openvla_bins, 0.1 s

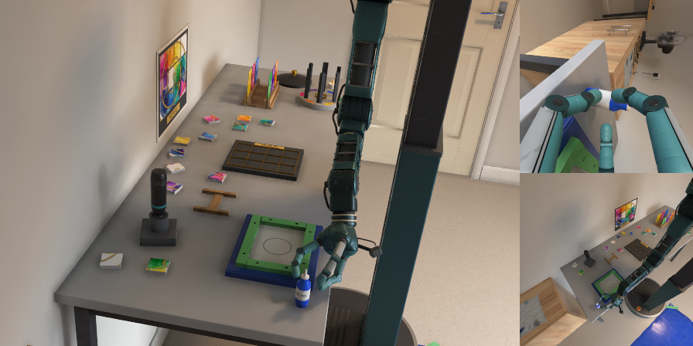R 131 240 1382, -47 71 -53, -55 -70 -46, 39, tips 0 -16 153, 14 8 153, -45 26 152. Base. Camera 916, 8 -88 -48

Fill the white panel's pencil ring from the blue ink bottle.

125 132 125 128 127 128 68 128 128 128 128 128 128 128 128 128 128 128 128
